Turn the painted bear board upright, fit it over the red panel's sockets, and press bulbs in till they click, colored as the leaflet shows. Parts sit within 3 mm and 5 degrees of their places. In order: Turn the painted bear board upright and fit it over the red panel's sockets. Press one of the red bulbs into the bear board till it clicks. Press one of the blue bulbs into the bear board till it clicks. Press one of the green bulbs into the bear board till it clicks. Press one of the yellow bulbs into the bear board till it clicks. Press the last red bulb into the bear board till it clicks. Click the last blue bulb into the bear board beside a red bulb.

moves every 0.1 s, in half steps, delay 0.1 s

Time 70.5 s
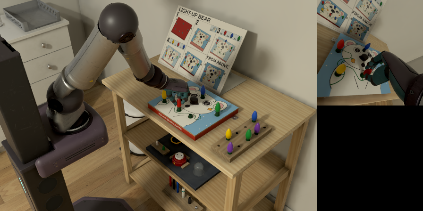C537 R517702519514599506593485534011t516529624i525554625m507555625r490543555l478542551e476587448

R498498499
R498494499
R498494499
R498494499
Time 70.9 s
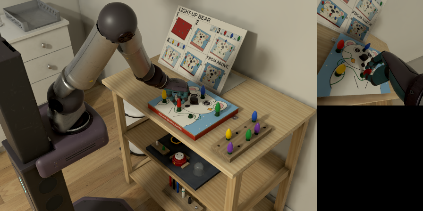C537 R517701519513599506593486534011t515529624i525554625m507555625r490543555l478542551e474586449

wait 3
R498498499t501513497i498494498m499494497
Rt500501500i500500501m500499500
R498488499t500498500i500502500m500502500
R498476499t500496500i500504500m500505500
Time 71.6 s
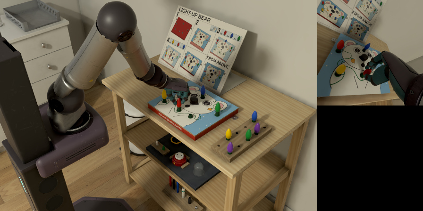C537 R517701519513599506593486534014t515527625i525556627m507556626r490543555l478542551e474586449

R500462497t500491499i501514498m500514499r500499502l500499501
R504452495t500485499i500518499m500520499r500498506l501497503
R525454483501502498500t500492500i499518500m500516500r500499504l500498504
R551462470502504494500i499510500r500497504l501498506e467482488
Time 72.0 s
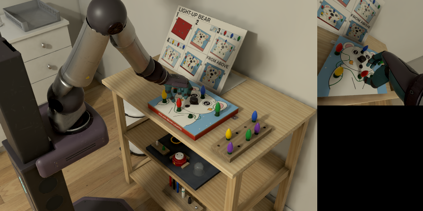C537 R517696519513599506593486534039t515517624i525570625m507572625r490541559l478540553e469582450

R587472454501508491500i499504500r500499505e496504472
R619480445502510487500t500502500l501500504
R642488440501512486500l500500502
R654494441502512484500r500500502l500500502
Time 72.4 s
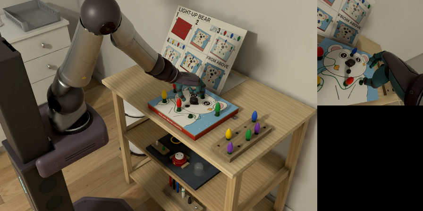C537 R531691513518598506593481530045t515517624i524576625m507577625r490540564l479539558e465580447

R660498446500512483500e561552470
R663500452500512483500r500500501e568558475
R665502459500512483500e573564484
R663504465502512484500e574566494
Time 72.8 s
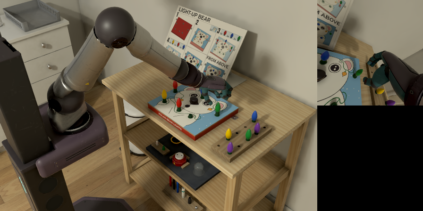C537 R559691504527596505593473524044t515517624i524576625m507577625r490540566l478539560e476590442

R653508473501510486500e572566503
R638510479501510488500e566564508
R605512487500508490500
R575512492
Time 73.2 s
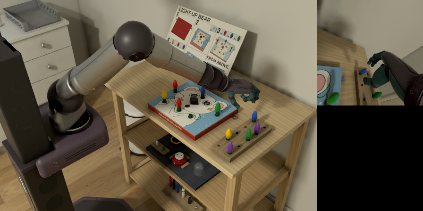C537 R579692500532595504593467519044t515517624i524576625m507577625r490540566l479539560e484597443

R542508496
R520504500501502496500
hold
hold
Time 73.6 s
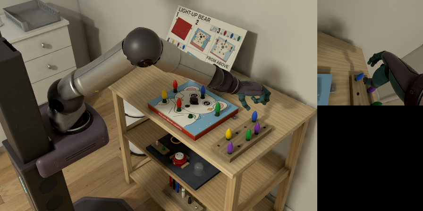C537 R587694499535594503592465518044t515517624i524576625m507577625r490540566l479539560e489602444

hold
hold
R497512500t500505500i500495500m500495500
R497526500
R497548500m500495500
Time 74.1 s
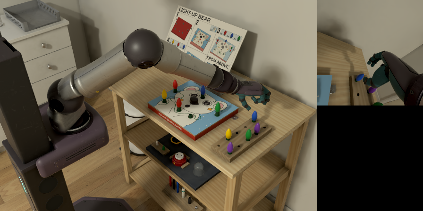C537 R587694499536593503592464517043t515518624i524576625m507576625r490540566l479539560e490603443

R499562502t500504500i500496500m500495500
R499564502i500496500m500495500
R498556499t499503500i500496500m500495500
R497536500t499503500i500496500m500495500e517534487
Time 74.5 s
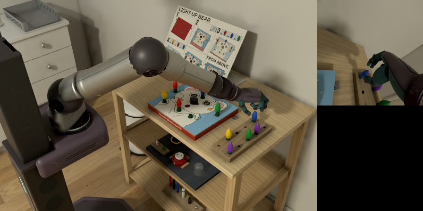C537 R587702499535593503592465517031t516523624i524569625m507569625r490540566l479539560e493609441

Rt500504500i500496500m500495500
Rt500504500i500496500m500495500
Rt500504500i500496500m500495500
Rt500504500i500496500m500495500
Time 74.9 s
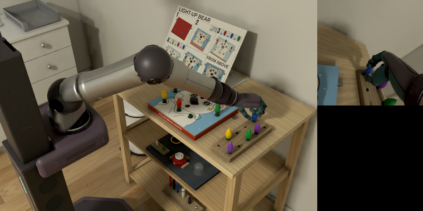C537 R587707499536593503592464517022t515527624i524565625m507563625r490540566l479539560e496613440

R498496499t500504500i500496500m500495500
R498486499t500499500i500495500m499500500
R497474500i500495500
R497458500t500507498i499499499m499496498
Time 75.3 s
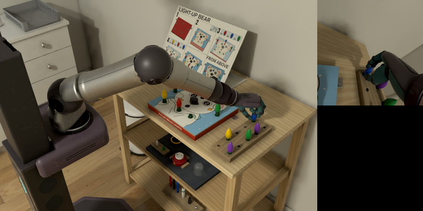C537 R587707499536593503592464517017t515529625i524560625m507560626r490540566l479539560e495613440

R493448500t502517496i499497498m500491497r500501498l500500498
R471448499499498502500t502517495i499497498r500500497l501500497
R440454498t502517495i499494498m500492497e457446494
R399462496499498504500t501517495i499492498m499490496r500500497l501501497e444438482
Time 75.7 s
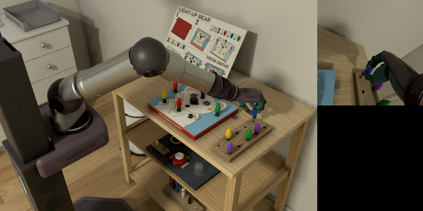C537 R586700499535593503592465518013t516531624i524560625m506559626r490540564l479539558e492607442

R365468499498498506500m499490495r500500497e432432478
R340472503499498509500t500518494i498491497m499489495l501500498e425426485
R328478509499496509500t501521493r500500497l500500498e421426493
R322484517497496510500t501523491i498490496m500488494l500500498e423430504
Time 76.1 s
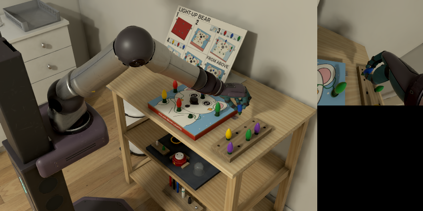C537 R569695499533594503592467519012t516531624i524559625m506558625r490540561l479540555e483597439

R322492524497496510500r500501497l500500498
R333500532497496510500l500501498
R351508535497498510500
R388518532497498508500r499501499e487482525
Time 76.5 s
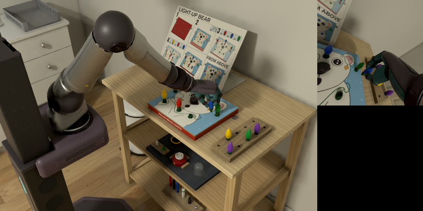C537 R539693504528596503594472521012t516532624i524559625m507558625r490541558l479540552e470586441

R424524524498498506500e508500516
R458520514r499501499l500501499e514508505
hold
R490504503
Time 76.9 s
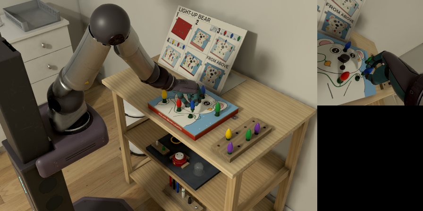C537 R527696507525597502594475522012t516532624i524559625m507558625r490542557l478541552e472586443

Rr500502499
hold
hold
R498502499496500502500
R498504499490500503500
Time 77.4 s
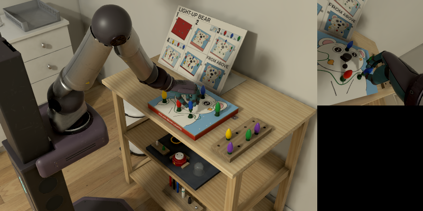C537 R527697508525597502594475522012t516532624i524559625m507558625r490543556l478542551e472586443

R499510502
R499514502
R498520499
R498520499
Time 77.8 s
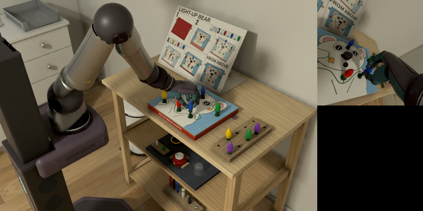C537 R527699508523597498595478523012t516532624i524559625m507558625r490543556l478542551e473586445

R498516499
hold
hold
hold
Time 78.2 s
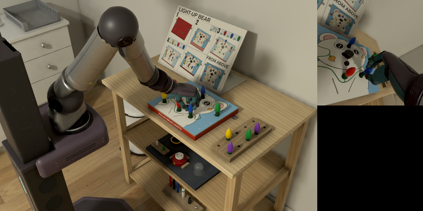C537 R527701508523597498595478523012t516532624i524559625m507558625r490543556l478542551e475588445

hold
R498508499
R498518499
R498524499
R498526499t501522492i498491497m499487493
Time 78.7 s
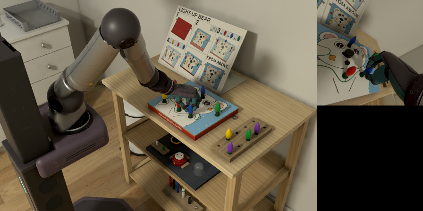C537 R527702508524597498595477523012t516532624i524559625m507558625r490543556l478542551e477590445

hold
Rt502523492m499488495
R498512499
R498504499
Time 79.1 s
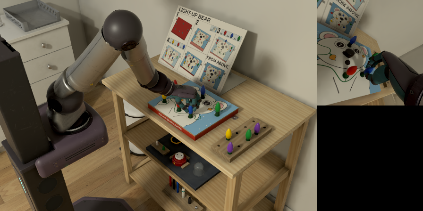C537 R527703508524597499594477523012t516532624i524560625m507559625r490543556l478542551e478590445

R498496499e494496498
R498492499e491494499
Re494494498
hold
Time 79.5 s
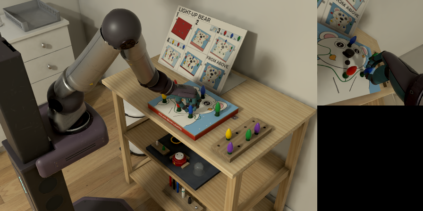C537 R527702508523597498595478523012t516532624i524560625m507559626r490543556l478542551e477589445

R498494499
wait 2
R498496499t501517494i498492497m499490496
Rt500506498i499497499m500497498
R498486499t500499500i500501500m500501500
R498472499t500497500i500503500m500503500
R498452499t500496500i500505500m500505500
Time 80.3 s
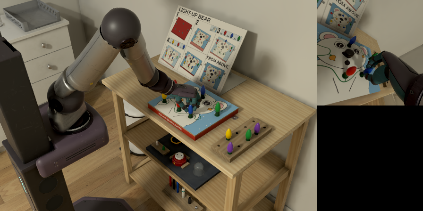C537 R527701508523597498595478523015t516530624i524561625m507560626r490543556l478542551e477589445

R497436498t500484500i500516500m500518500r500498503l501498502e425446512
R491408496i500517500m500518499r500499503l501498505e381424525
R483386493r500498506l500499504e334410542
R468386489t499495500r500499503l500499503e312412559
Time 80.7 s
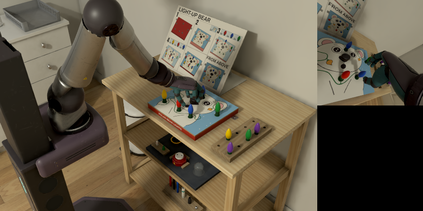C537 R527691507523597498595478523045t516517624i524576625m507577625r490542559l479540554e467581447

R456404486r500500502e310430572
R448424482r500498503l500500502e307448600
R450442481l501500502
R454454482r500499503
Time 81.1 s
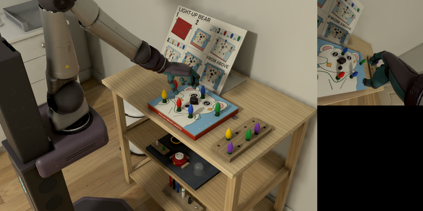C537 R519675505524597499595477523051t515514624i524579625m507580625r490540563l478539557e431568462

R465468487r500500502l501500502
R477482491
Rr500501502l500500502
hold
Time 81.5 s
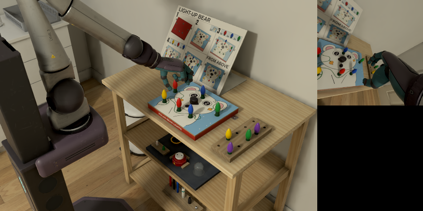C537 R515671504524597498595477523051t515514624i524579625m507580625r490540565l479539559e415568476

hold
hold
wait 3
R502500497
hold
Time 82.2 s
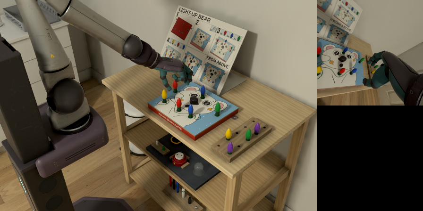C537 R515671503523597498595478523051t515514624i524579625m507580625r490541566l479539560e414568477

hold
hold
hold
hold
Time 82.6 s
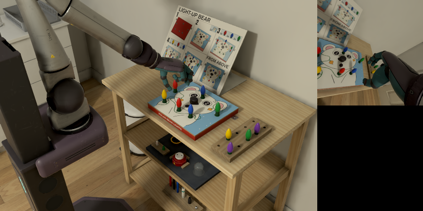C537 R515671503523597498595478523051t515514624i524579625m507580625r490541566l479539560e414568477

hold
hold
hold
hold
